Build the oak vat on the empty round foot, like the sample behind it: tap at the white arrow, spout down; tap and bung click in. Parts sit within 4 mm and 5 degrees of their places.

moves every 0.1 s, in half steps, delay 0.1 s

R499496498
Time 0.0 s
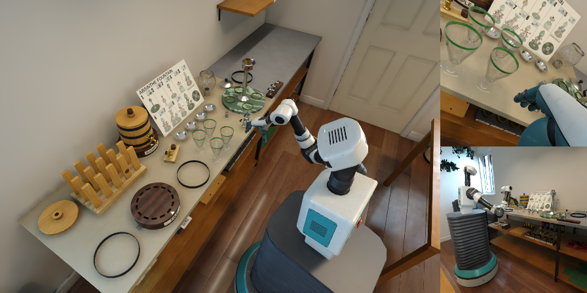C548 R549732478500600500426500567096t515488623i521606624m504606625r487607622l472604602e622740458

hold
Ri501500500r500489501l500498501
Ri502500500m501500500r500458494l502476507
Ri502500500m502500500r502437467l506446496
Rm502500500r503451448l507440468
Rl505463455
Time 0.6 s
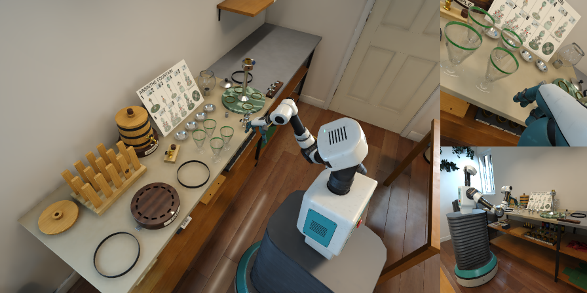C548 R549732478500600500426500567096t515488623i523605624m505606625r488561612l474575609e622740458

Rl501490466
Rl500500486
Rt500501500i500499500m500499500r500500495l500501494
R502490499497504503500t500512501i500485501m500488500
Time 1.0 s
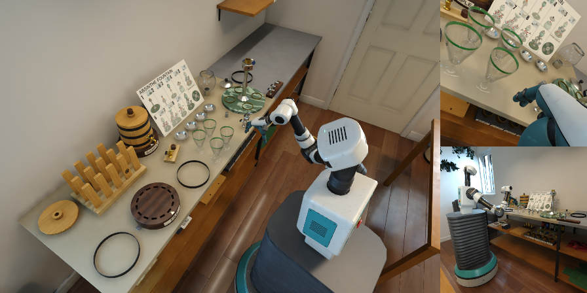C548 R549732478500600500426500567096t515488623i523606624m506606625r490540571l478538563e622740458

R506478505492512509500
R510464512488520514500t500514501i501487500m500488500
R513452515484526517500t500512500i501489500m500488500
R516440518477534521500t500513500i500488500m500488500
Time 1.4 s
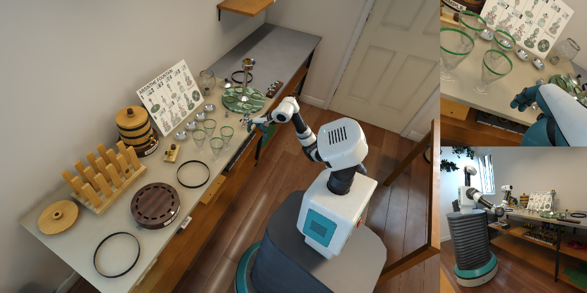C548 R550729479495600495431500573076t515501624i523590625m506594625r490540566l479539560e624737460

R519430521472540525500t500512500i500488500m500488500
R523422522471542528500t500511500i500489500m500488500
R527418521469544530500t500510500i500495500m500489500
R530416518469544530500t500502500i500496500m500495500
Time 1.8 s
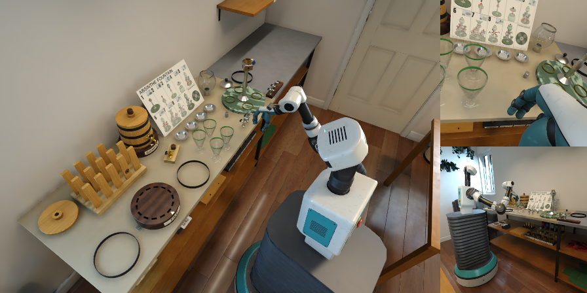C548 R554713484472594480455506589042t515517625i524573625m506576625r490540566l479539560e633724467

R532414515467544531500t500503500m500497500
R534412515467542531500t500505499i500496499m500497499l500500499
R537412512467542529500t501520495i499490498m500490497r500501498l500500498
R539414511467540529500t500507499i499497500m500496499r500501499l500500499
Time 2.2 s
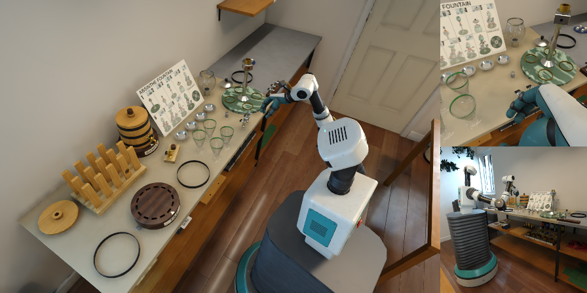C548 R559698487448581473478518596034t515522624i524571625m506571625r490540566l479539560e640715470

R540414509467538529500t500495501i500504501m500503501r500500501l500500501
R537426505470532526500r500500501
R528442502477524521500
R516464499487516512500
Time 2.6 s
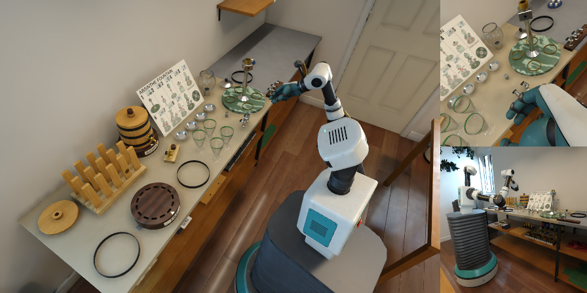C548 R566681489427563473498538593030t515525624i523570625m506570625r490540566l478539560e648705470

hold
hold
hold
R499496496
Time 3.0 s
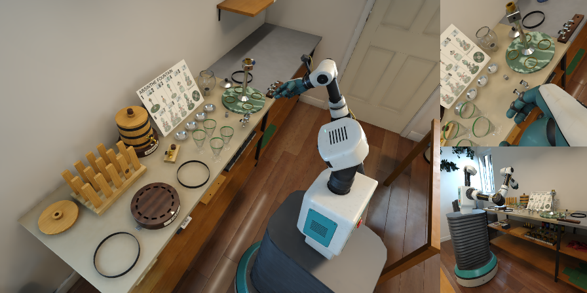C548 R568677490422557475503543590034t515523624i524571625m506571625r490540566l478539560e650703470

hold
hold
B501499504
B502496511
B504494520
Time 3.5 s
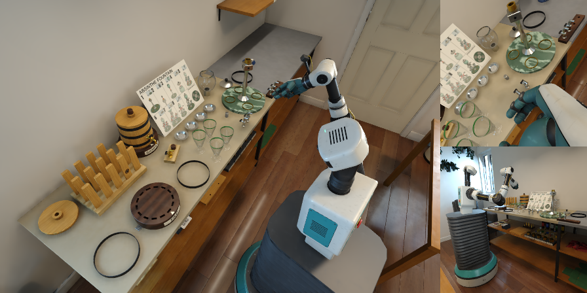C548 R567677490422557474501543590034t515523624i524571625m506571625r490540566l478539560e648703471

B506491527
B507489535
B508486542
B510485549
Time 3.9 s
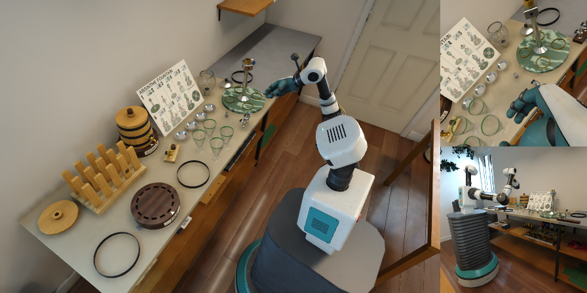C548 R554677491425557466493543590034t515523624i524571625m506571625r490540566l478539560e637703480

B512483555
B513481561
B514479566
B516478571
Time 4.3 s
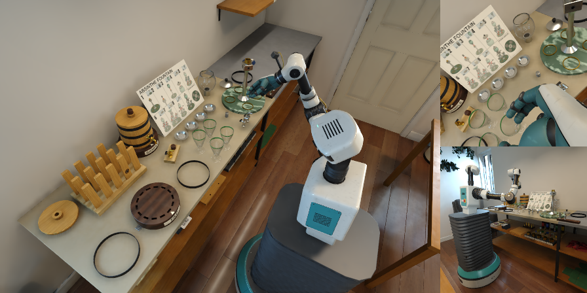C548 R532677490432557454477543587034t515523624i524571625m506571625r490540566l478539560e616703494

B517477575
B517476580
B518475583
B519474585
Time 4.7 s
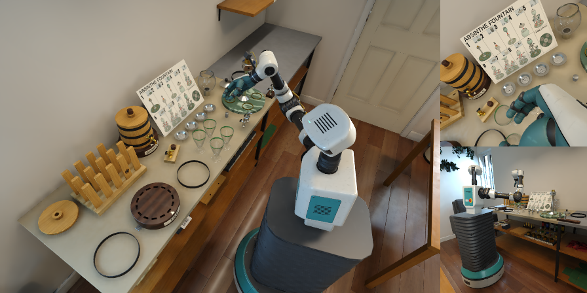C548 R504677483444557440458543580034t515523624i524571625m506571625r490540566l478539560e584703505

B519473587
B519473589
R501496498498500501500 B519473588
B519473587
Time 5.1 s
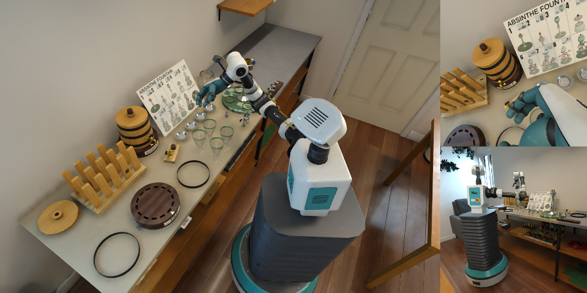C548 R474677468461557428440544567034t515523624i524571625m506571625r490540566l478539560e547703510

B519473586
B519474583
B518475581
B517476579
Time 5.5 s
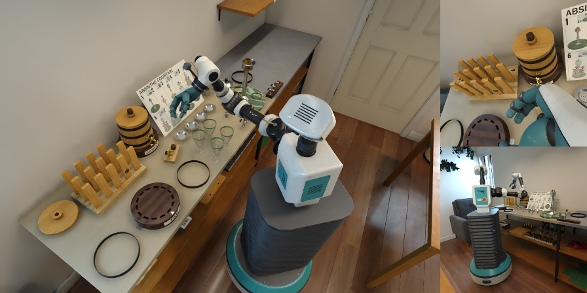C548 R451677447480556420425544550034t515523624i524571625m506571625r490540566l478539560e511703505

B516477575
B515479570
B514480565
B513481560
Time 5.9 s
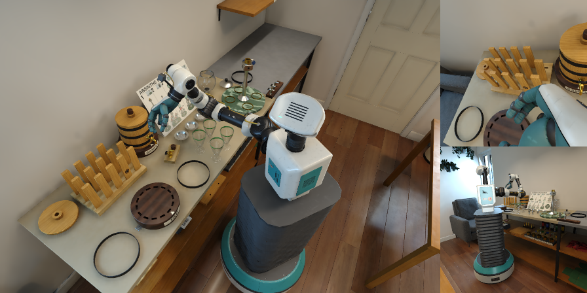C548 R436677425496556417417544533034t515523624i524571625m506571625r490540566l478539560e483703494

B511483553
B510486547
B508488539
B507490532
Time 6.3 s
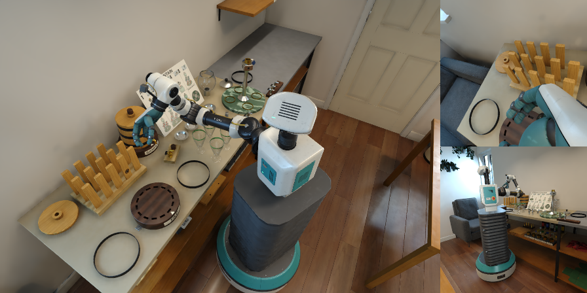C548 R428677410507556418413544523034t515523624i524571625m506571625r490540566l478539560e468703486

B505492525
B503494518
B502497510
hold
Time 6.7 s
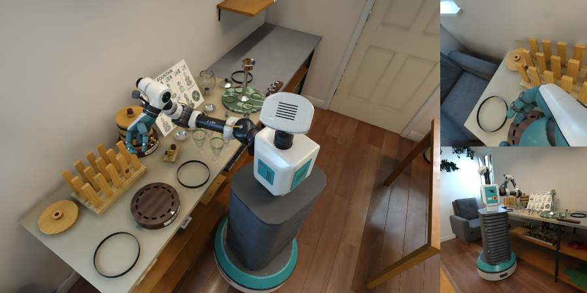C548 R425677402512556418412544517034t515523624i524571625m506571625r490540566l478539560e459703480

hold
hold
hold
hold
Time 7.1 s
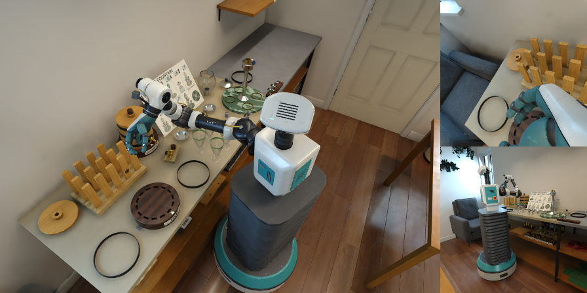C548 R425677401512556418412544517034t515523624i524571625m506571625r490540566l478539560e458703479

hold
R502500501501502498500
R500506508500504492500
R497516518500508485500
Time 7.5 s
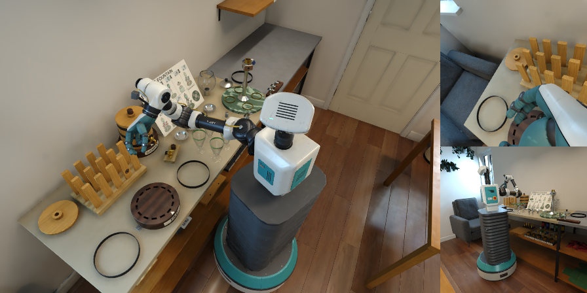C548 R425677402513556418412545518034t515523624i524571625m506571625r490540566l478539560e458703479

R496522528501512481500
R494528535503518474500
R493530540503522470500
R492532544502524466500
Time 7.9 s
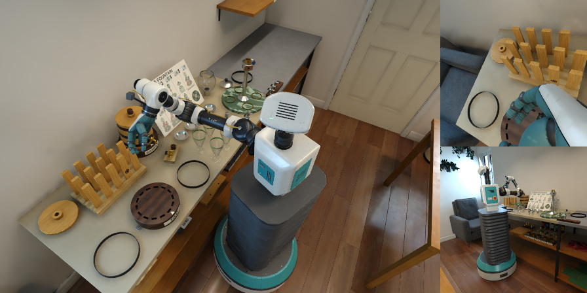C548 R424683408513555417423558526034t515523624i524571625m506571625r490540566l478539560e462701486

R494532550504528463500
R495528554505534461500
R495522554504538459500e542438548
R495516552505540461500e539424540
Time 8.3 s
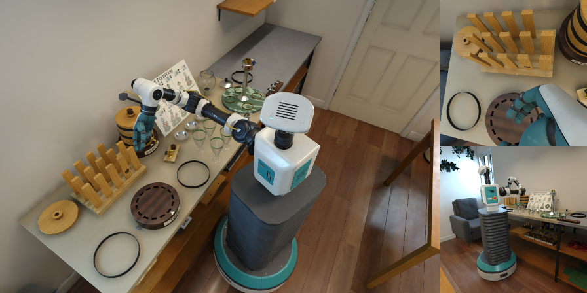C548 R421691420508554416453576544034t515523624i524571625m506571625r490540566l478539560e471690498

R494508548507544462500
R493502540508546464500
R491496532509546466500
R490490524510546470500
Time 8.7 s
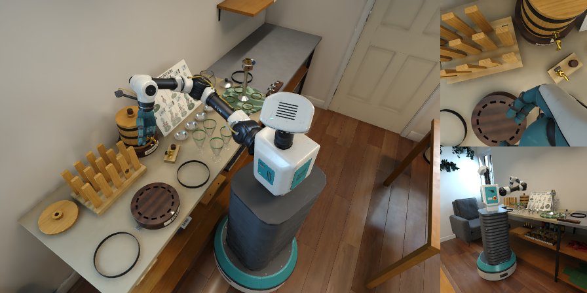C548 R419692428496557418490581557034t515523624i524571625m506571625r490540566l478539560e478672502

R488486514510546472500
R489484503510544476500
R488484493511542480500
R485484486510538484500
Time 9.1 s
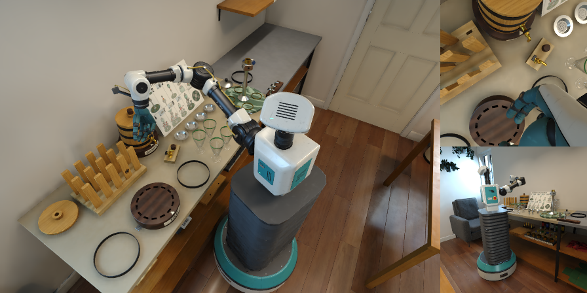C548 R415690430482565426523576561034t515523624i524571625m506571625r490540566l478539560e480654496

R485486479509534487500
R489488476507530489500
R491490476508524491500
R493492477507520494500
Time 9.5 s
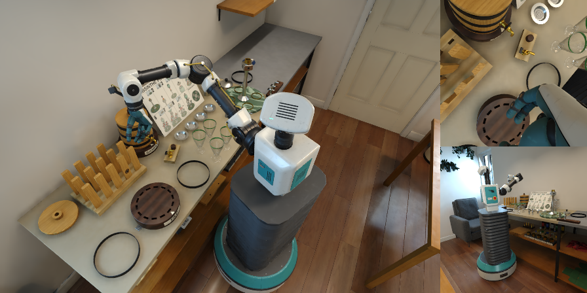C548 R412689426473571434541570559034t515523624i524571625m506571625r490540566l478539560e479644488

R494494481505516496500
R497496484503510497500
hold
R501496498500502500500
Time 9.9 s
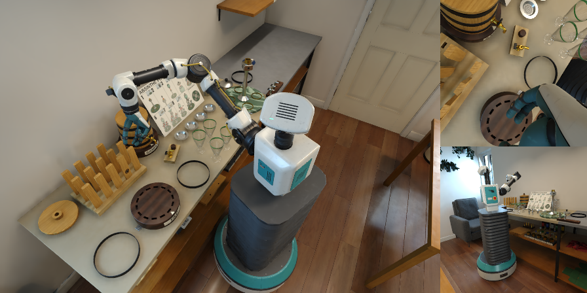C548 R410689423470574440549566557034t515523624i524571625m506571625r490540566l478539560e478639480

hold
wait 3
R504496499
R506494498
hold
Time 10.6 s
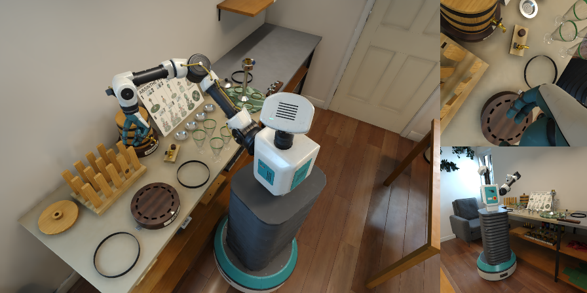C548 R410689423469574440549566556034t515523624i524571625m506571625r490540566l478539560e478639480

R506494500
hold
R504496499
hold
R498500501499508496500
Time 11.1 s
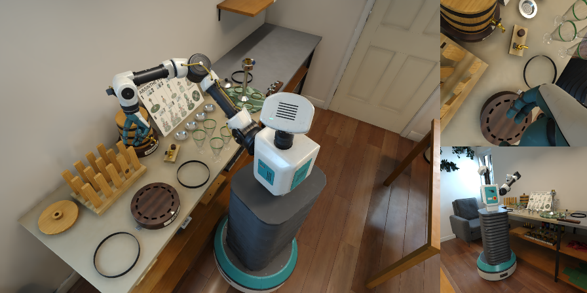C548 R411688423469574440549566556034t515523624i524571625m506571625r490540566l478539560e478638481

R493506504497518489500
R485514507496528480500
R480518508496536472500
R476520511495542468500
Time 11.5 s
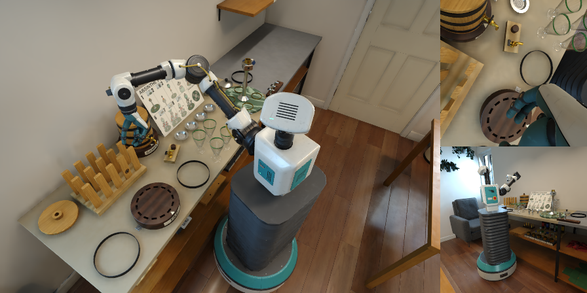C548 R408691424468576443563562547034t515523624i524571625m506571625r490540566l478539560e474640477

R474522512493546469500
R474522512493546469500
R474522512493546469500
R476520509495544468500
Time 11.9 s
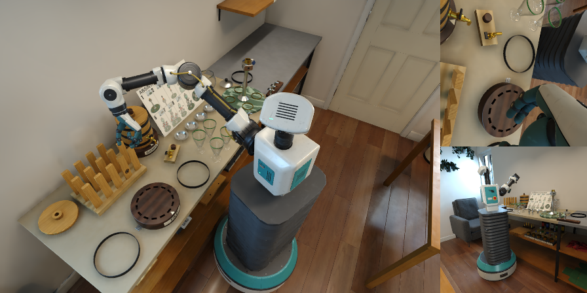C548 R402696426469581449587546520034t515523624i524571625m506571625r490540566l478539560e467646472

R476522509495544468500
R474522510495546468500
R474522512493546469500
R474522512493544469500
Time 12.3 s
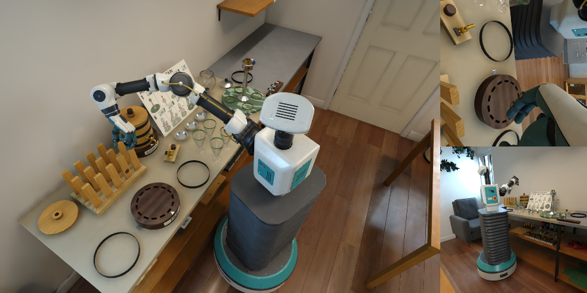C548 R396701429473586456596524489034t515523624i524571625m506571625r490540566l478539560e460654467

R475522514493544469500
R476524511494542473500
R480526510494538475500
R487528506496528480500
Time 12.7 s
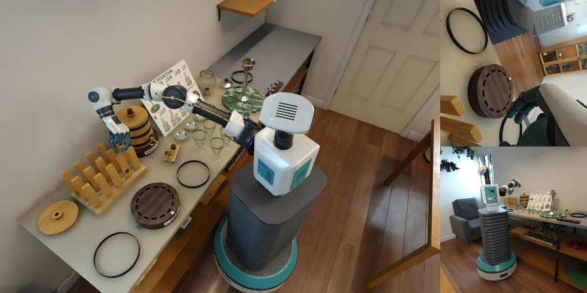C548 R390707431479589459591502459034t515523624i524571625m506571625r490540566l478539560e454666463

R493528504498520486500
R501518502498510494500
R504506501499504498500
hold
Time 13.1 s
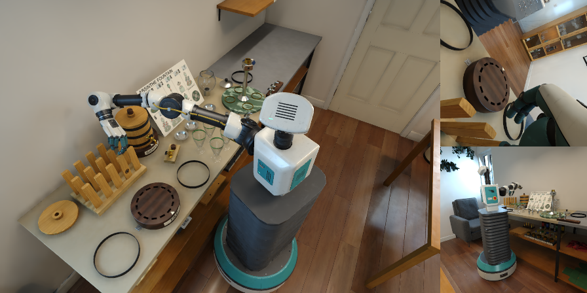C548 R388712432482590460585494448034t515523624i524571625m506571625r490540566l478539560e452672462

hold
hold
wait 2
R510496499
hold
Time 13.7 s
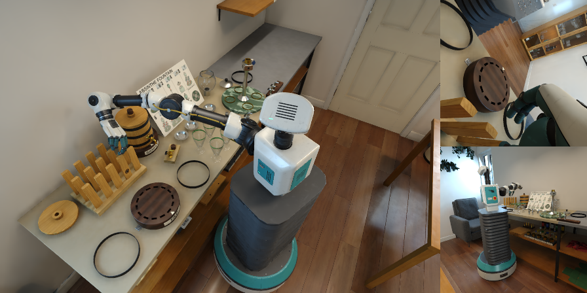C548 R388712432482590460585494449034t515523624i524571625m506571625r490540566l478539560e452672462

R510496499
hold
hold
R508516498
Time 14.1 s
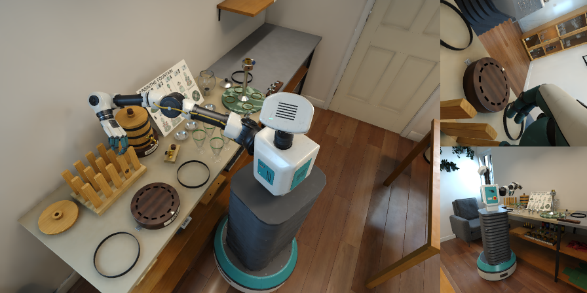C548 R389712432482590460585494448034t515523624i524571625m506571625r490540566l478539560e452671462

R508534498
R508546498500502500500
R508546498
R508540498
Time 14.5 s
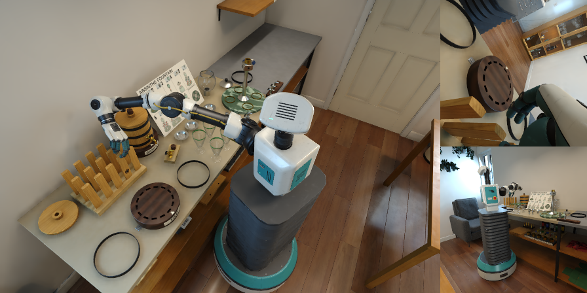C548 R389720432482590460585493448034t515523624i524571625m506571625r490540566l478539560e452672464

R506532500
R506518500
hold
hold
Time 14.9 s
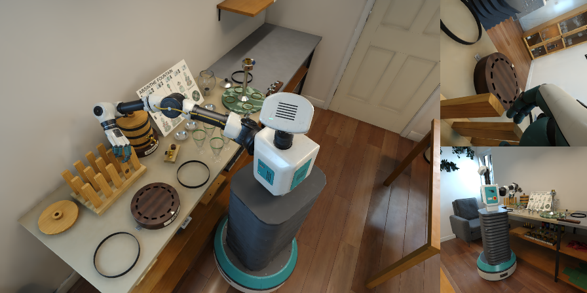C548 R389726432482590460585493448034t515523624i524571625m506571625r490540566l478539560e452673464

hold
hold
Rt501507500i497493500m498492500
Rt501513500i498489500m498487500
R506496498i498488500
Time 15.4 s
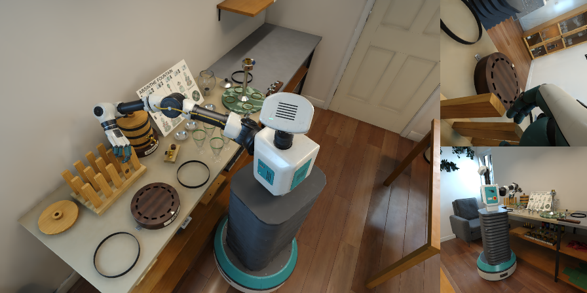C548 R389726432482590460585494448031t515524624i523570626m505569625r490540566l478539560e452673464

hold
hold
Rt500504500i500497499m500497500
Rt500506499i500496498m500497499
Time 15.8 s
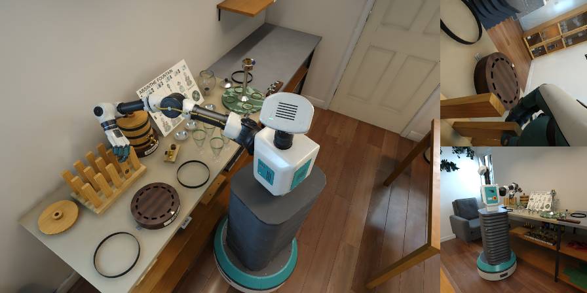C548 R389726432482590460585494448011t516533625i521559626m504559626r490540566l478539560e452673464

Rt499508499i500495498m500496499
Rt499509498m500496498
Rt499510497i500495499
Rt500511496m501496497
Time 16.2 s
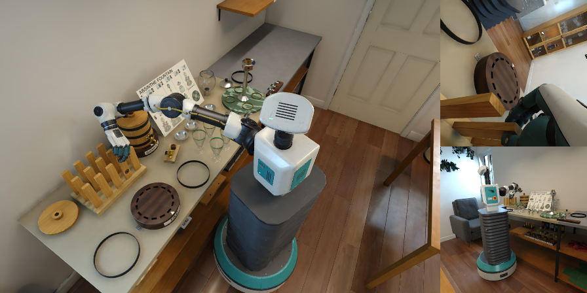C548 R389726432482590460585494448009t515534625i521559625m504559626r490540566l478539560e452673464

hold
R506494500
R506478500
R506458498
R509440495
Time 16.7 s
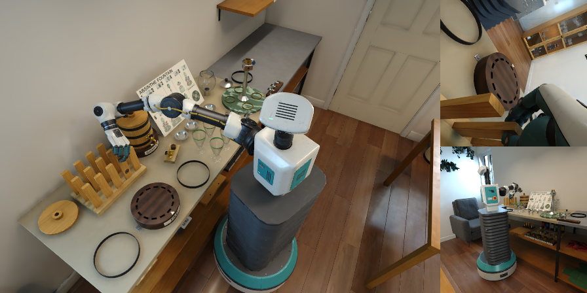C548 R389724432482590460585493448009t515535625i521559626m505559625r490540566l478539560e453672464

R514432492
R530440481
R546454467
R561468454499500498500
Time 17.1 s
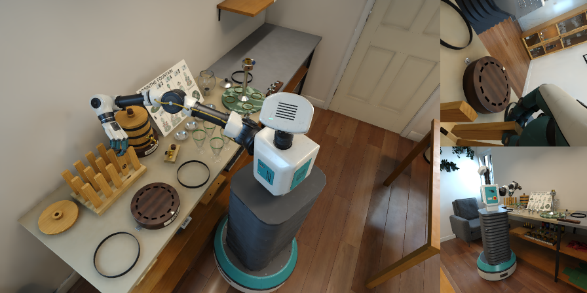C548 R392712429482590460585494448009t515535625i521559626m505559625r490540566l478539560e457663468

R573480443
R584490433
R589494427
R587496430
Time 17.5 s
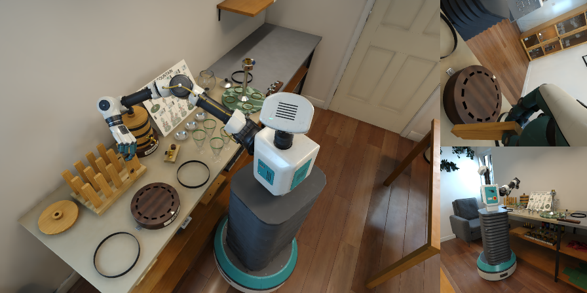C548 R407709417482590460585493448009t515535625i521559626m505559625r490540566l478539560e464655478

R587496430
R587496430
R587496428
R587496430
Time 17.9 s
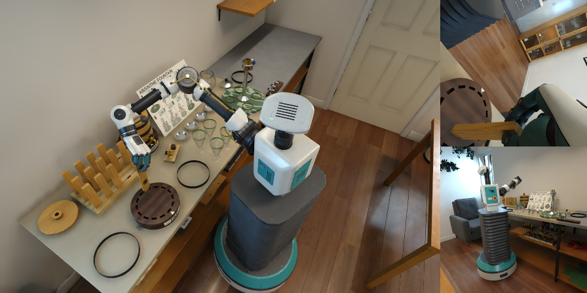C548 R424709403482590460585494448009t515535625i521559626m505559625r490540566l478539560e469652482

R587496430
R586498430
R578498435
R569498444
